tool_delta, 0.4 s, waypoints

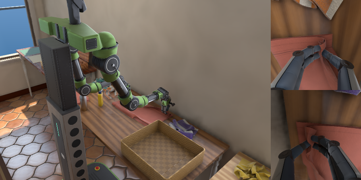R 263 1087 1578, 0 100 0, -62 0 -78, 0, tips 0 -20 143, 12 -4 143, -12 -5 144. L -77 1087 1803, 0 100 0, 86 0 51, 0, tips 0 22 144, 12 4 144, -12 5 144. Base. Camera 1920, 0 48 88, 100 -1 0

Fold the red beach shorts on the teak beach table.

R498514502500500499500t500518493i500488493m500487493 L500488502500500502499t500480493i500514492m500512493 B499500500
